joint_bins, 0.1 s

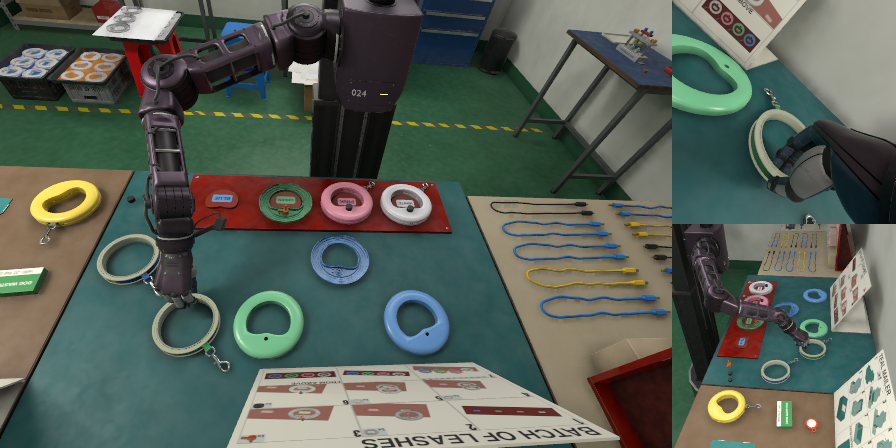R joints 63 67 -84 82 65 -35 28, 541 -389 22, 0 0 -100, 100 -2 0, 8, tips 13 26 105, 20 47 106, 6 47 105, -8 34 55, -18 33 50. Torso joints 648. Base. Camera 854 -172 648, -63 11 -77, 6 99 10

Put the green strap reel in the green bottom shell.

129 129 129 130 128 126 128 0 128 127 128 128 128 128 128 128 128 128 128 128 128 128 128 128 128 128 128
